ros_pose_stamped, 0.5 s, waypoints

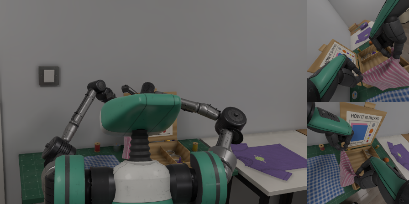R 524 -73 961, -1 29 -96, 76 -62 -20, 0, tips 15 40 123, 16 56 125, 6 44 63, -10 43 56, -22 42 51. L 646 -47 961, -1 -19 -98, -25 95 -18, 0, tips 16 -36 125, 17 -49 125, 6 -45 63, -10 -43 56, -22 -42 51. Base. Camera -799 210 1502, 93 -24 -28, -22 -97 8
right_pose: {position: {x: 0.5243, y: -0.0729, z: 0.9609}, orientation: {x: -0.897, y: -0.416, z: -0.057, w: 0.137}}
right_gripper: {position: 0.0000}
right_thumb: {thumb_x: 0.0146, thumb_y: 0.0405, thumb_z: 0.1232}
right_index: {index_x: 0.0162, index_y: 0.0562, index_z: 0.1248}
right_middle: {middle_x: 0.0063, middle_y: 0.0445, middle_z: 0.0632}
right_ring: {ring_x: -0.0097, ring_y: 0.0427, ring_z: 0.0563}
right_little: {little_x: -0.0218, little_y: 0.0416, little_z: 0.0510}
left_pose: {position: {x: 0.6457, y: -0.0466, z: 0.9611}, orientation: {x: 0.125, y: -0.987, z: 0.094, w: 0.017}}
left_gripper: {position: 0.0000}
left_thumb: {thumb_x: 0.0158, thumb_y: -0.0359, thumb_z: 0.1247}
left_index: {index_x: 0.0172, index_y: -0.0489, index_z: 0.1249}
left_middle: {middle_x: 0.0065, middle_y: -0.0448, middle_z: 0.0626}
left_ring: {ring_x: -0.0104, ring_y: -0.0430, ring_z: 0.0558}
left_little: {little_x: -0.0219, little_y: -0.0419, little_z: 0.0506}
base: {forward: 0.0000, left: 0.0000, turn_left: 0.000}

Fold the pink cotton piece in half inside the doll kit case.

right_pose: {position: {x: 0.5297, y: -0.1266, z: 0.8974}, orientation: {x: -0.899, y: -0.413, z: -0.056, w: 0.136}}
right_thumb: {thumb_x: 0.0156, thumb_y: 0.0459, thumb_z: 0.1213}
right_index: {index_x: 0.0171, index_y: 0.0503, index_z: 0.1229}
right_middle: {middle_x: 0.0061, middle_y: 0.0444, middle_z: 0.0633}
right_ring: {ring_x: -0.0101, ring_y: 0.0425, ring_z: 0.0558}
right_little: {little_x: -0.0215, little_y: 0.0416, little_z: 0.0510}
left_pose: {position: {x: 0.6565, y: -0.1102, z: 0.8979}, orientation: {x: 0.089, y: -0.990, z: 0.106, w: -0.014}}
left_thumb: {thumb_x: 0.0158, thumb_y: -0.0500, thumb_z: 0.1209}
left_index: {index_x: 0.0186, index_y: -0.0384, index_z: 0.1207}
left_middle: {middle_x: 0.0064, middle_y: -0.0438, middle_z: 0.0639}
left_ring: {ring_x: -0.0107, ring_y: -0.0431, ring_z: 0.0565}
left_little: {little_x: -0.0215, little_y: -0.0416, little_z: 0.0509}
base: {forward: 0.0002, left: -0.0002, turn_left: 0.000}
